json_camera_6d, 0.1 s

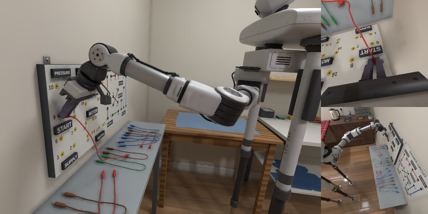R -300 19 560, -64 73 26, -14 23 -96, 10. Base. Camera 1247, 6 -97 -24
{"arm": {"position": [-0.300, 0.019, 0.560], "rotation": [0.759, 0.649, 0.045, -0.137, 0.227, -0.964], "gripper": 0.010}, "base": [0.000, 0.000, 0.000]}

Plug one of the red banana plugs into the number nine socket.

{"arm": {"position": [-0.311, 0.018, 0.562], "rotation": [0.747, 0.664, 0.046, -0.137, 0.222, -0.965], "gripper": 0.000}, "base": [0.000, 0.000, 0.000]}
